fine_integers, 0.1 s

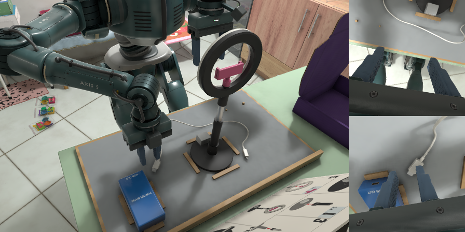R 498 -216 56, 7 -1 -100, -2 100 -1, 30. L 388 22 234, 15 0 -99, -1 -100 0, 71. Base. Camera 878 -368 598, -62 36 -69, 48 88 3
49750,-21641,5607,-376,30677,-202,2976,38766,2211,23389,31317,-140,2324,7106,0,0,0

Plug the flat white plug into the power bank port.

50039,-20817,5504,5581,29988,-649,2976,38766,2213,23420,31315,-147,2325,7106,-9,3,0
